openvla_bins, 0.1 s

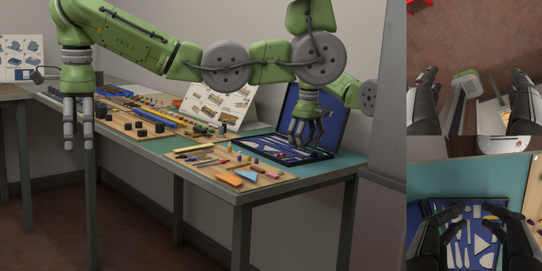R 324 30 1594, -2 96 27, -84 13 -53, 29, tips 18 -23 146, 18 22 146, -18 22 146, -18 -23 146. L -250 2 1018, -2 96 26, -19 -26 95, 126, tips 18 74 147, 18 -74 147, -18 -74 147, -18 74 147. Base. Camera 495, 3 -96 -26

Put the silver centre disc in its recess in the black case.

123 130 121 127 145 132 59 128 128 128 128 128 128 128 128 128 128 128 128 128 128 128 128 128 128 255 128 128 128 128 128 128 128 128 128 128 128 128 128 128 128
